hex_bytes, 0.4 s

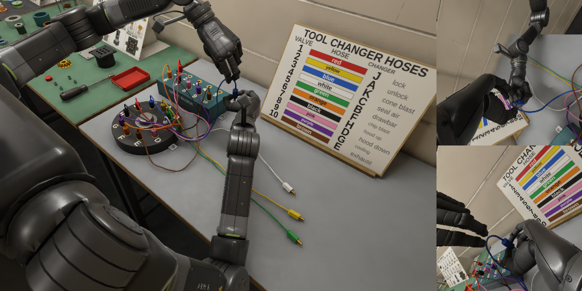R 44 482 657, -53 13 84, 85 5 53, 4, tips 18 33 106, 19 59 108, 6 45 63, -10 43 56, -22 41 51. L 24 405 644, 29 94 18, -54 0 84, 26, tips 15 -26 124, 24 -67 125, 6 -67 125, -10 -40 66, -21 -39 60. Base. Camera 645, 0 73 68, 100 0 0

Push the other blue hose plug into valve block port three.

7FB8027FB7FF77283EFFF8008008008008008008008008008008008008008008007D3771979800800800B8B800800800800800800800800800800800800800800800800800800
